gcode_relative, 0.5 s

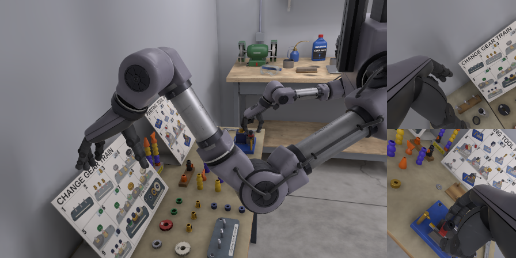R 392 -389 99, 0 0 -100, 97 23 0, 34, tips 14 20 123, 22 69 126, 5 68 125, -11 40 66, -27 38 59. L 593 425 437, 0 0 -100, -100 0 0, 96, tips 15 12 123, 26 -105 124, 5 -106 125, -16 -106 122, -40 -102 103. Base. Camera 272 868 759, 28 -85 -45, -96 -28 -8

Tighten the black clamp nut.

T1 G91 G1 X-0.2 Y0.2 Z16.5 A0.0 B0.0 C0.0 S25.4
T1 M100 (thumb) 0.8 4.1 0.1
T1 M100 (index) 0.3 -1.8 -0.3
T1 M100 (middle) 0.0 -1.5 0.1
